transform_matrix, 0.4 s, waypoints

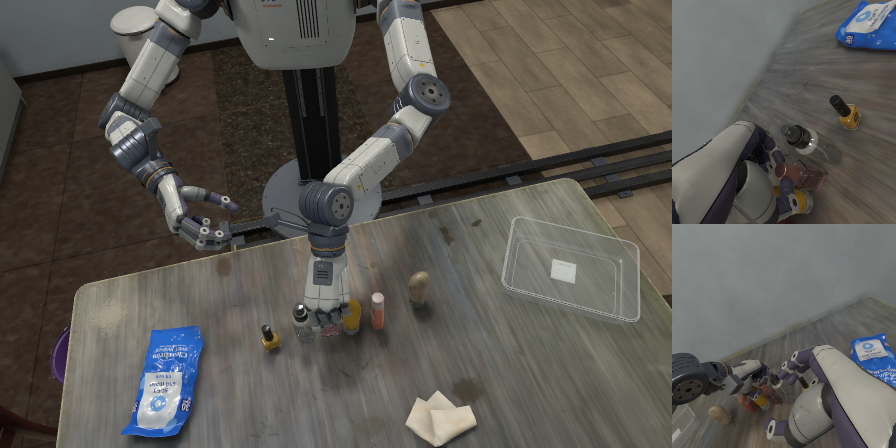R 640 -105 220, 9 90 -42, 100 -10 0, 51, tips 15 14 124, 23 80 125, 6 81 125, -10 40 66, -22 39 60. L 760 70 86, 3 13 -99, -98 20 0, 8, tips 17 -30 106, 18 -62 108, 6 -43 74, -10 -40 66, -22 -39 59. Base. Camera 1157 131 888, -60 -5 -80, 0 100 -6
right matrix: 0.038 0.995 0.088 0.640 0.417 -0.096 0.904 -0.105 0.908 0.002 -0.418 0.220; gripper: 0.051; thumb: 0.015 0.014 0.124; index: 0.023 0.080 0.125; middle: 0.006 0.081 0.125; ring: -0.010 0.040 0.066; little: -0.022 0.039 0.060
left matrix: -0.195 -0.980 0.026 0.760 -0.972 0.197 0.130 0.070 -0.132 0.000 -0.991 0.086; gripper: 0.008; thumb: 0.017 -0.030 0.106; index: 0.018 -0.062 0.108; middle: 0.006 -0.043 0.074; ring: -0.010 -0.040 0.066; little: -0.022 -0.039 0.059
base: 0.000 0.000 0.000

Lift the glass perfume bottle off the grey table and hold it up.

right matrix: 0.038 0.995 0.088 0.640 0.417 -0.096 0.904 -0.104 0.908 0.002 -0.418 0.220; gripper: 0.052; thumb: 0.015 0.013 0.124; ring: -0.010 0.040 0.065; little: -0.021 0.039 0.059
left gripper: 0.000; thumb: 0.018 -0.037 0.104; index: 0.019 -0.055 0.105; middle: 0.006 -0.043 0.068; ring: -0.010 -0.040 0.061; little: -0.020 -0.039 0.056
